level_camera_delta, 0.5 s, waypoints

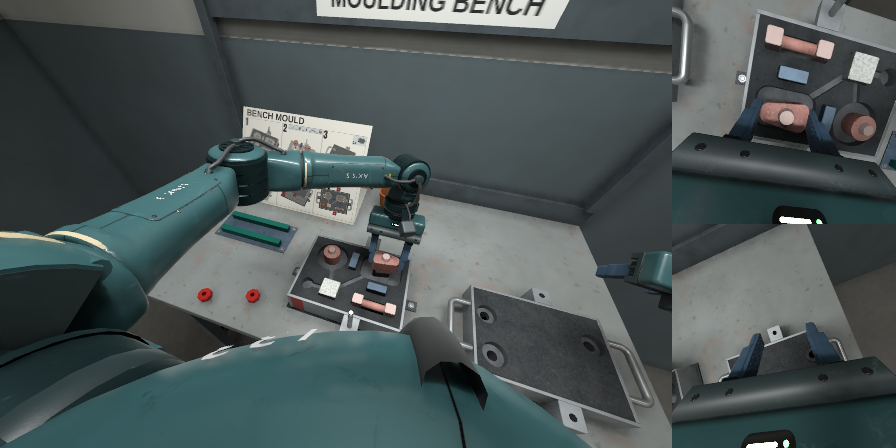R 502 368 203, 26 82 51, 89 0 -45, 58. L 117 470 310, -11 94 -33, -95 0 32, 57. Base. Camera 582, 0 74 67, 100 0 0

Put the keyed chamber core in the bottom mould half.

L499512502500500500490 B500500500
